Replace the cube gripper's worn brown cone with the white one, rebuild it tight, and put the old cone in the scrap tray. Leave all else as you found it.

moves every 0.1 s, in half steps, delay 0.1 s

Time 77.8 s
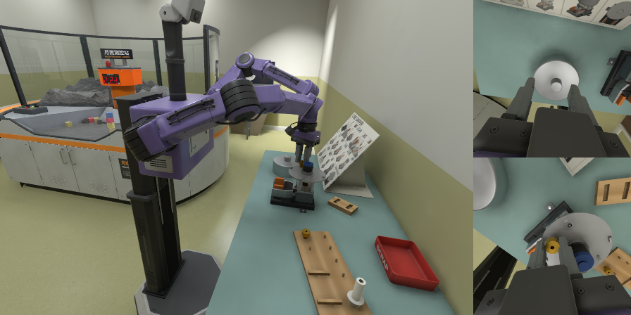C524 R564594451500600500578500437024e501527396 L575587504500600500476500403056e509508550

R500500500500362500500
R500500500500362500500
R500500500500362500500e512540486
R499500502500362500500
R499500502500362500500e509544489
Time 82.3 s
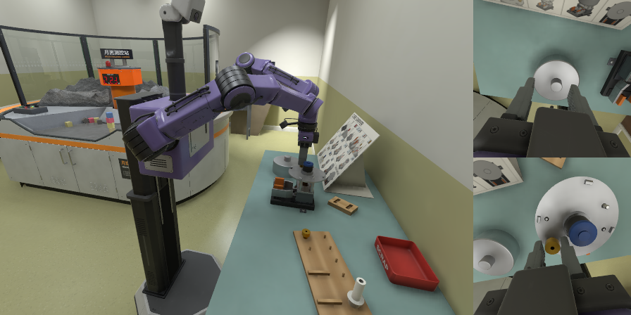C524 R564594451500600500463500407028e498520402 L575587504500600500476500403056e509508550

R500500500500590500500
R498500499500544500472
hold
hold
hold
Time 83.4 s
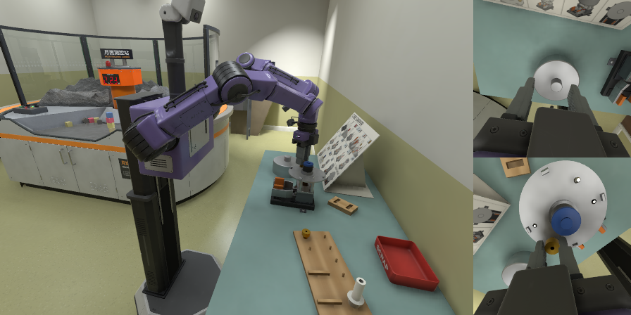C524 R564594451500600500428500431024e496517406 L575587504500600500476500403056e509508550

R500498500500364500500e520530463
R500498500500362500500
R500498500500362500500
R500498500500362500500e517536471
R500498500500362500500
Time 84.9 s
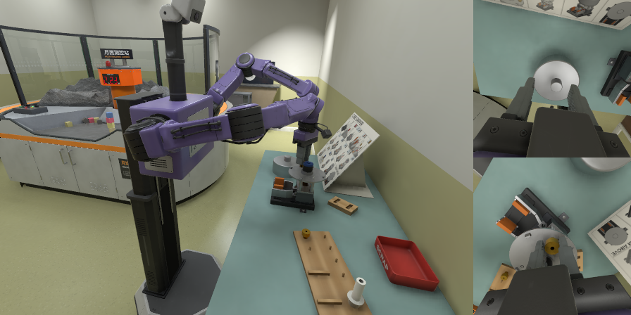C524 R564594451500600500566500575024e505540391 L575587504500600500476500403056e509508550

R498498499501362498500e506542492
R498498499501362498500
R498500499500362500500e504540501
R498500499500360500500
R498500499500360500500e504542505
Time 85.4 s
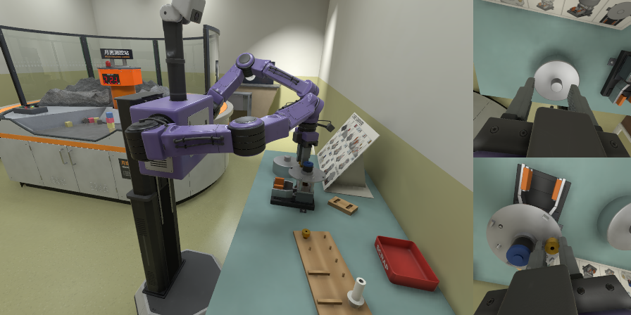C524 R564594451500600500465500594024e507549390 L575587504500600500476500403056e509508550

R498500499500370500500
R498500499500410500500
hold
hold
R499500497500498500500
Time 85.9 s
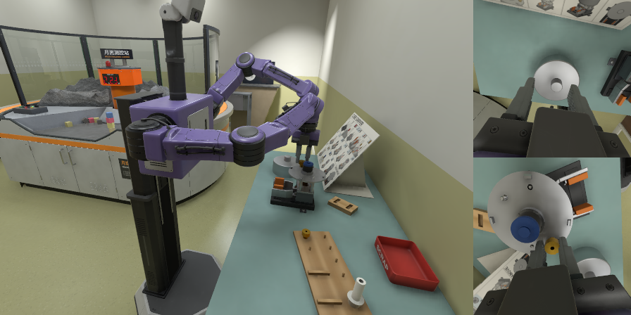C524 R564594451500600500407500537024e507555391 L575587504500600500476500403056e509507550

hold
hold
R499500497500502500514
R499500497500502500505
hold
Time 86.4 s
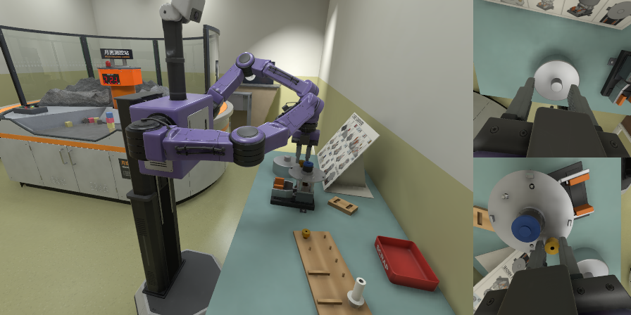C524 R564594451500600500406500535032e507556391 L575587504500600500476500403056e509507550

hold
R499498502500508500500
R499498502500548500500e498492496
R499500502500594500500
R500500500500624500500e498470496
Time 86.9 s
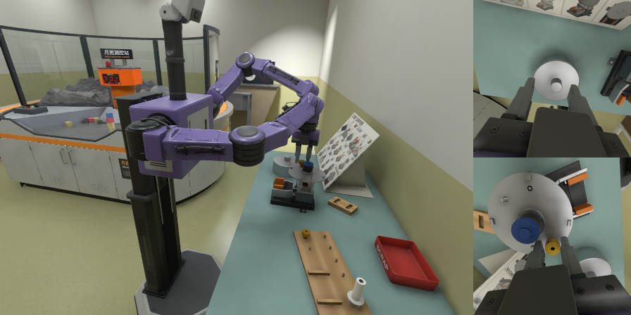C524 R564594451500600500410500544029e507555391 L575587504500600500476500403056e509508550

R500500500500636500500
R500500500500638500500e495464497
R500500500500638500500
R500500500502638501500e492462497
R500498500502638501500
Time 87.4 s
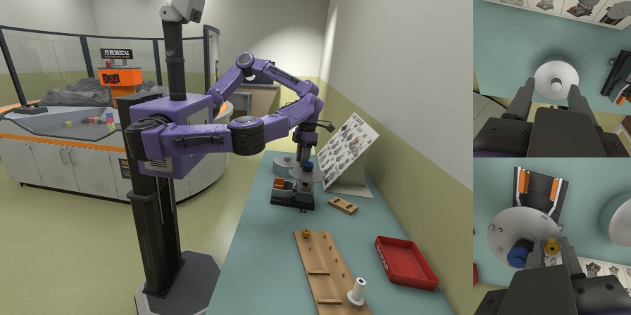C524 R564594451500600500492500600029e506547390 L575587504500600500476500403056e509508550

R498498499500638500500e492462502
R500498500500638500500
R500500500500638500500e491466506
R500500500500638500500
R498500499500638500500
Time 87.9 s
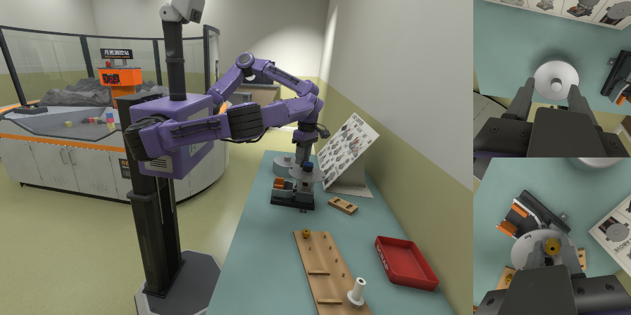C524 R564594451500600500585500553029e505538391 L575587504500600500476500403056e509508550

R500498500500638500500e488462514
R500498500502638501500
R500498500502638501500
R500498500502638501500e487464520
R500500500500638500500
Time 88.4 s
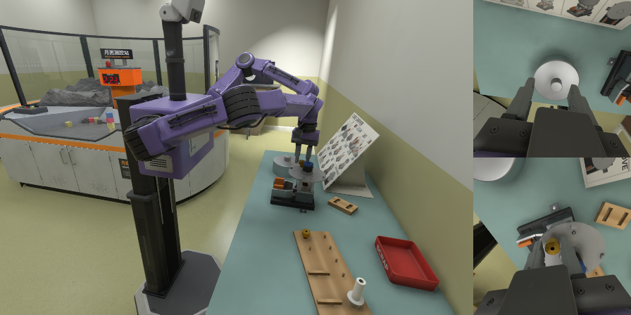C524 R564594451500600500580500440029e501527396 L575587504500600500476500403056e509508550

R498500499500638500500
R498500499500638500500e484468528
R500498500502638501500
R500500500502638501500
R500498500500638500500e483474532
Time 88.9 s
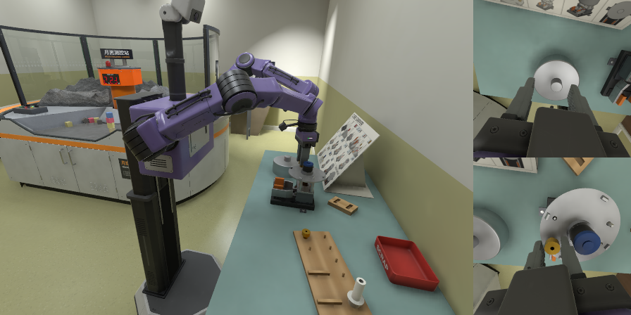C524 R564594451500600500495500400029e499521401 L575587504500600500476500403056e509508550

R500500500500630500500
R500500500500590500500
R500500500500544500471
hold
hold
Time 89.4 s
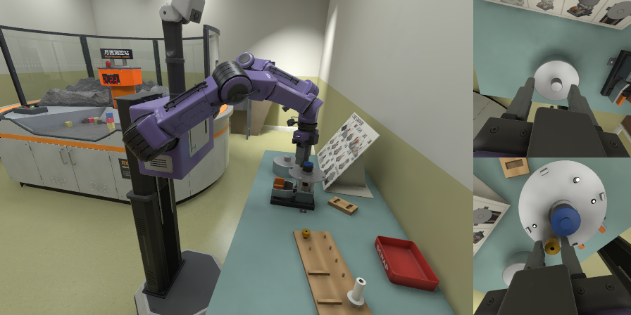C524 R564594451500600500422500437023e496517407 L575587504500600500476500403056e509508550

hold
R500498500500492500500
R500498500500450500500
R498498499500406500500
R500498500500374500500e517524463
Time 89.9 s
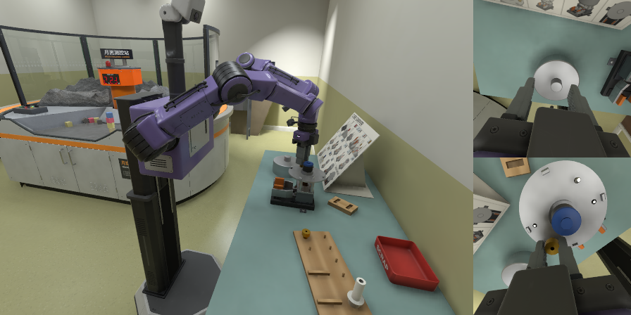C524 R564594451500600500429500430023e496517407 L575587504500600500476500403056e509508550

R500498500500364500500
R500498500500362500500
R500498500500362500500e517534468
R500496500500362500500
R500496500500362500500
